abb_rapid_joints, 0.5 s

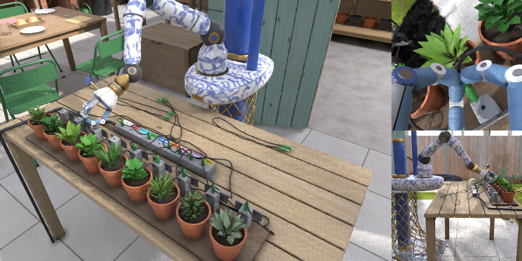R joints 48 55 45 113 16 -42 103, 689 -139 144, 86 -18 -47, -50 -42 -76, 0, tips 0 -4 133, 10 7 133, -8 4 132. Torso joints 561. Base. Camera 1151 736 736, -64 -49 -58, -60 80 -1
MoveAbsJ [48.2,54.5,44.7,112.8,16.4,-42.4,103.1], vmax, fine, tool0;
g_MoveTo 0.4;
Set_thumb [0.0,-3.5,132.6];
Set_index [10.0,7.3,132.6];
Set_middle [-7.7,4.0,132.2];
Set_torso [560.7];
Set_base [0.0,0.0,0.0];

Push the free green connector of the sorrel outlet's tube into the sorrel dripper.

MoveAbsJ [48.5,54.9,44.8,113.1,15.7,-42.8,103.4], vmax, fine, tool0;
g_MoveTo 0.3;
Set_thumb [0.0,-0.5,130.5];
Set_index [7.0,4.3,130.6];
Set_middle [-3.7,2.0,130.2];
Set_base [-0.1,0.2,0.0];
